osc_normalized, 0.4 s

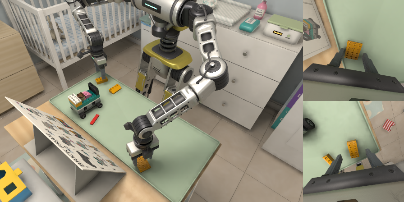R 315 -174 65, 0 0 -100, -21 -98 0, 72. L 499 362 40, 0 0 -100, -96 27 0, 56. Base. Camera 789 657 787, -52 -48 -71, -71 71 4

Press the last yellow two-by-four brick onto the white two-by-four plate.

[-0.004, -0.006, -0.060, 0.005, -0.006, -0.006, -0.31, 0.000, 0.000, 0.000, 0.000, 0.000, 0.000, -0.01, 0.000, 0.000, 0.000]
